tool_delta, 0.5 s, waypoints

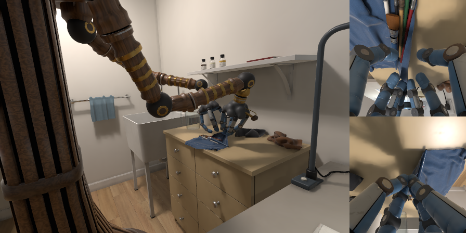R 275 271 917, -18 93 32, -94 -26 22, 5, tips 0 -9 181, 9 2 183, 0 16 181, -11 0 184. L 226 274 1006, 22 89 -39, 30 32 90, 51, tips 0 36 179, 36 0 179, 0 -36 179, -36 0 179. Base. Camera 494, -1 18 98, 100 7 0

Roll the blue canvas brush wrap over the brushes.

R500500500500500500495t500513493i480498490m500482491r523500488 L499499501501499500501t500501501i500500500m500500500r500500500 B500500500
